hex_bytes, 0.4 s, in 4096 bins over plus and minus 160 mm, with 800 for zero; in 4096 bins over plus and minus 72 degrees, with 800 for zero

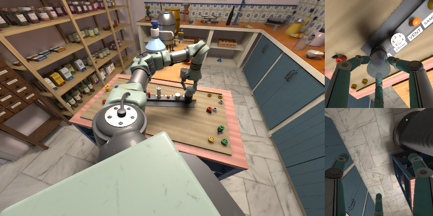R 509 304 -233, 0 100 0, -48 0 87, 142, tips 0 -82 147, 71 41 147, -71 41 147. L 179 447 565, -1 100 0, -95 -1 31, 46, tips 0 30 146, 27 -15 146, -27 -15 146. Base. Head 61 48. Camera 571, 0 74 67, 100 0 0

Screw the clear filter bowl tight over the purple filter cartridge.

800800800800800800000800800800800800800800800800804803870800800800C80800800800800800800800800800800800800800800
